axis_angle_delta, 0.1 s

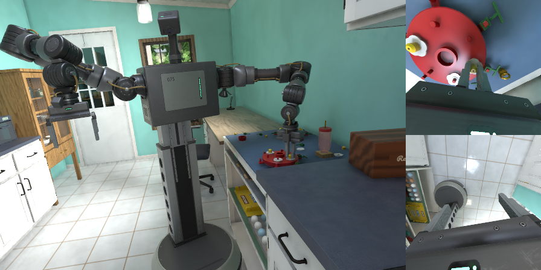R 316 -471 309, 0 0 -100, 0 -100 0, 110. L 390 397 69, 0 0 -100, 96 29 0, 16. Base. Camera 1171 -406 481, -88 40 -25, 44 89 -10

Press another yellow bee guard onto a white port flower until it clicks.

right position: 0.0 0.0 0.0
left position: 0.0 0.0 0.3; rotation: 0.53 0.73 -0.43 0.1; gripper: 0.0
base: 0.0 0.0 0.0
